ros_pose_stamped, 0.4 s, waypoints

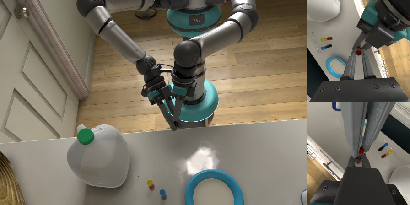R 542 -128 90, 78 36 -51, 55 -79 28, 16. L 526 -123 137, 24 -16 -96, -91 30 -28, 17. Camera 934 -143 853, -54 -6 -84, 4 99 -10
right_pose: {position: {x: 0.5422, y: -0.1275, z: 0.0900}, orientation: {x: -0.807, y: -0.324, z: -0.493, w: 0.026}}
right_gripper: {position: 0.0163}
left_pose: {position: {x: 0.5256, y: -0.1226, z: 0.1372}, orientation: {x: -0.574, y: 0.806, z: -0.136, w: 0.054}}
left_gripper: {position: 0.0167}

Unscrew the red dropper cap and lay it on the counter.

right_pose: {position: {x: 0.5421, y: -0.1276, z: 0.0898}, orientation: {x: -0.808, y: -0.324, z: -0.492, w: 0.025}}
right_gripper: {position: 0.0087}
left_pose: {position: {x: 0.5244, y: -0.1215, z: 0.1412}, orientation: {x: -0.782, y: 0.606, z: -0.145, w: 0.014}}
left_gripper: {position: 0.0103}
